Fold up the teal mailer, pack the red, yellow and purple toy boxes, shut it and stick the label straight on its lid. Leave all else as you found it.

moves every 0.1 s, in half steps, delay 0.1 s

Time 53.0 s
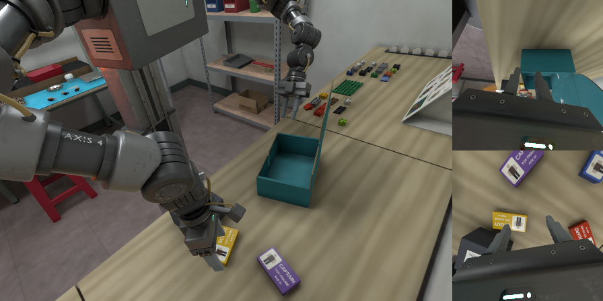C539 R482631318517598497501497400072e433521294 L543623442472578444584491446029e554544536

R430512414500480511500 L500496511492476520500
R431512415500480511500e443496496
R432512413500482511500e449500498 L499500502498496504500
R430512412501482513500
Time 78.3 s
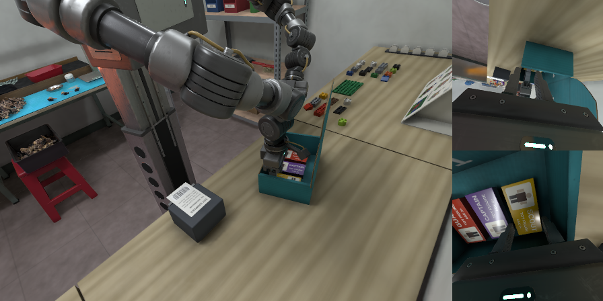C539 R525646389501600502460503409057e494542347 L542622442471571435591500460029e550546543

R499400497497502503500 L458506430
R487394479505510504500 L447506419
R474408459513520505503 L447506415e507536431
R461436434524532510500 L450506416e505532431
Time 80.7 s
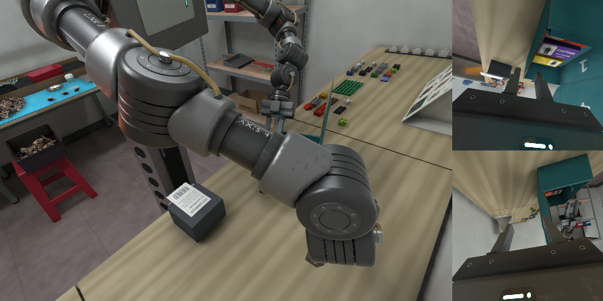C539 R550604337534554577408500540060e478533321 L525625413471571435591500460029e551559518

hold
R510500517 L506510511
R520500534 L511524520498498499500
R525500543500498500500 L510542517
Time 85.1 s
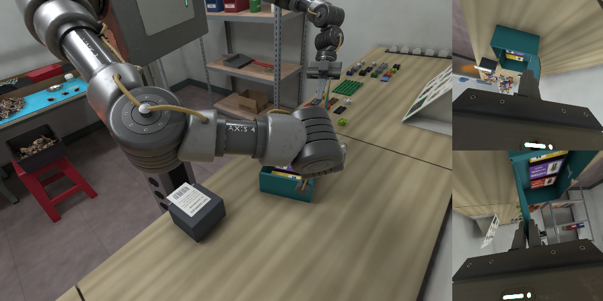C539 R551605377528555579406500533007e471547322 L572607442474571434593499463000e557536538

L559488451
L525496441
L484500450
L457500467
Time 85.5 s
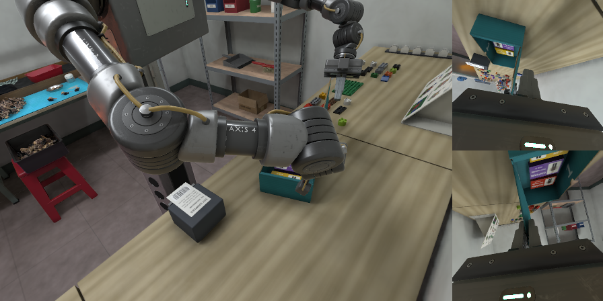C539 R551605377528555579406500533007e471547322 L582604432473570434593500462000e563534526

L436502493e489508526
L427502509
L424504505
L428506485
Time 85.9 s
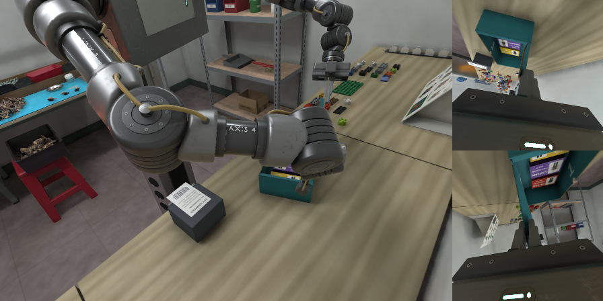C539 R550606377527555579405500532007e471547322 L570605431474571434593499463000e561536529

L448504459
L470502442
R499500502500502496500 L488502452498500499500
R493500506497500492500 L494502474497500497500
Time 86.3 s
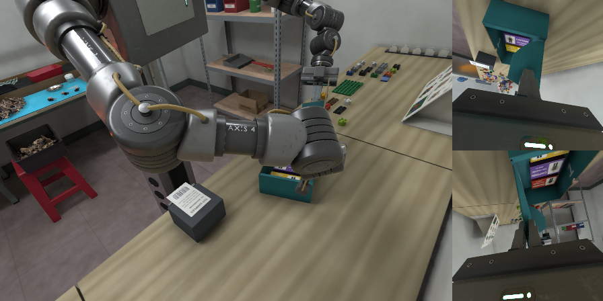C539 R550605376528555579406500533007e471547322 L561605424474571434593500462000e560540527

R487502510495500485500 L489506495497500492500
R482502512491500479500 L481506503496500490500
R474506515490500472500 L475510507493500486500
R470508516486500466500 L473514508492500484500
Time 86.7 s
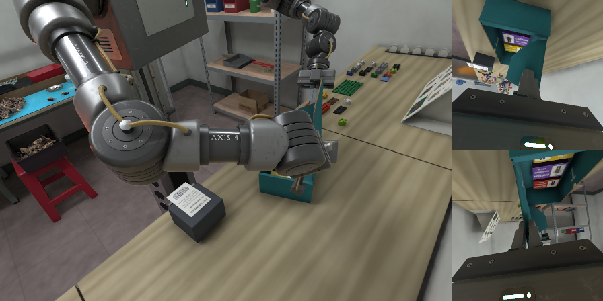C539 R548606377534555576407512533007e465550319 L559606423478571433593494463000e559541527

R467512517485498463500 L472518510492500482500
R467514517485498463500 L472520510492500482500
R470516516485500463500 L475522509492500482500
R470518516485500463500 L480520511492500484500
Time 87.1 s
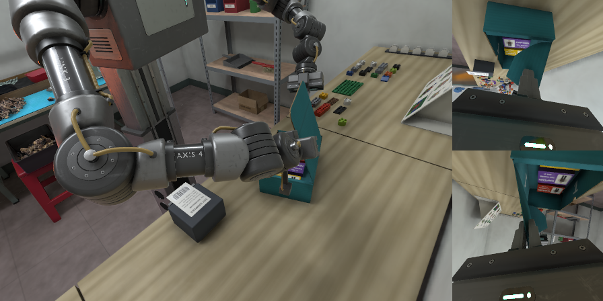C539 R542607380548551571413538531007e451556315 L553610425486570430591481463000e555545533

R470520514484500465500 L500492526496500488500
R475520513485500468500 L518458540506498492500
R478520510488500471500 L514430523519494491500e530440502
R482520508488500476500 L492426494531492489500
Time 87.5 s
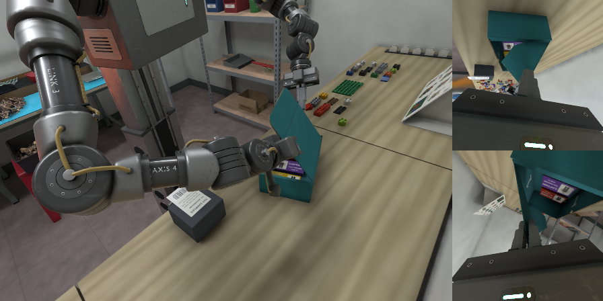C539 R537611382560545566425561526007e439562315 L553606431493571430590474464000e553544540

R487516505492498482500 L469440461538490486500
R490512502494498489500 L454460439541490485500
R496508500498500495500 L446474427539490484500e557446285
L442480426539490484500e540414259
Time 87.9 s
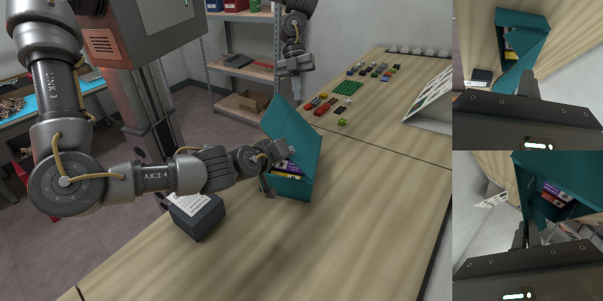C539 R534613383565541564433570523007e434566316 L547596423504586449590474464000e564534521

L441484428539488484500e510380242
L445484429540488482500e474364246
L447484435537490483500e441374274
L451484441534490486500e417394309
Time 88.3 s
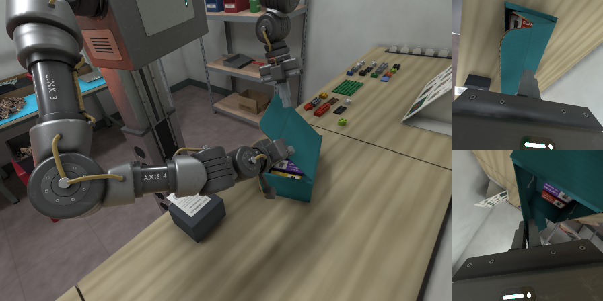C539 R534613383565541564433571523007e433566316 L535592409517595473589474464000e567514474

L462488456526492489500e424422366
L474490470518494492500e439442412
L489494485e468470458
Le488488486
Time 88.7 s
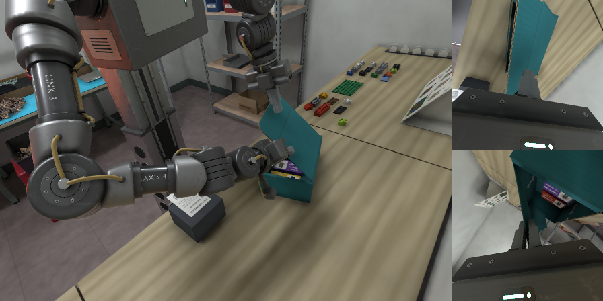C539 R534613383565541564433571523007e433566316 L528590400524596490589474464000e553497444

L499502502
hold
hold
R497506501496500498500 L490510504e494492493
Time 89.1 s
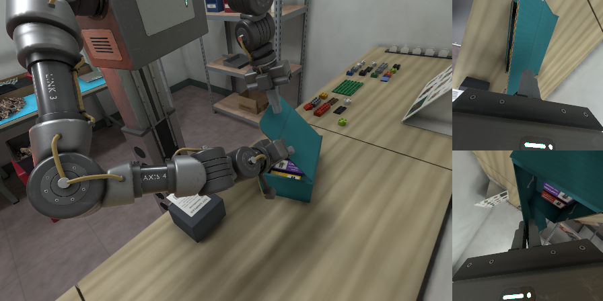C539 R534613383565541564433571523007e433566316 L528590400524596490589474464000e551496442

R497506501495500496500 L478522510500502500500e485492483
R497506501497500497500 L470528514e484500480
L470530514
L474538511
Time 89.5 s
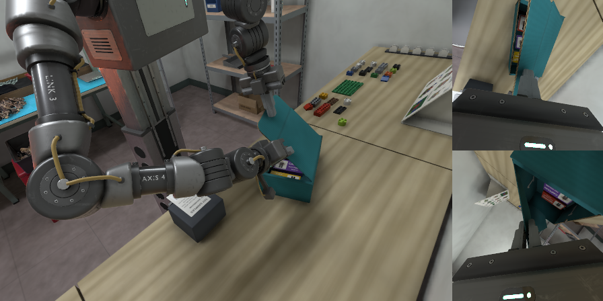C539 R534613383566540564435573522007e432567316 L524594402524596490589473463000e549495439

L478550510
L481560509
L483568510
L489570506
